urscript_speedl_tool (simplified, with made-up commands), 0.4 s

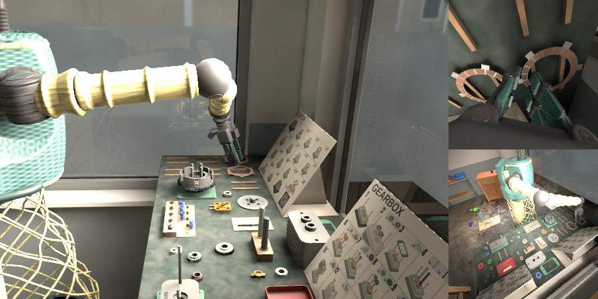R 64 604 1605, 33 94 2, 42 -17 89, 21. Base. Camera 640, 1 33 94, 100 -3 0

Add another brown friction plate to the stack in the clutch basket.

speedl(in_tool([0.002, -0.001, 0.009, 0.00, 0.00, 0.00]), a=5)
rq_move(207)
set_base([0.000, 0.000, 0.000])
